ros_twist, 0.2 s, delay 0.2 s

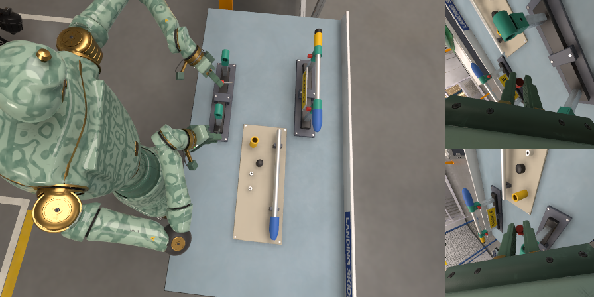R 458 -1 1065, 67 23 -71, -67 -22 -71, 14. L 476 218 1066, 60 -34 -72, -32 73 -61, 14. Base. Camera 470 -287 1933, 1 27 -96, 100 -4 0

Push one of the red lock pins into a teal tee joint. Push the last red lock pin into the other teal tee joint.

right_twist: {linear: {x: -0.070, y: 0.111, z: 0.007}, angular: {x: 0.79, y: 0.30, z: -0.88}}
right_gripper: {position: 0.000}
left_twist: {linear: {x: -0.092, y: 0.221, z: -0.111}, angular: {x: 0.66, y: -0.37, z: -0.49}}
left_gripper: {position: 0.000}
cmd_vel: {linear: {x: 0.000, y: 0.000}, angular: {z: 0.00}}
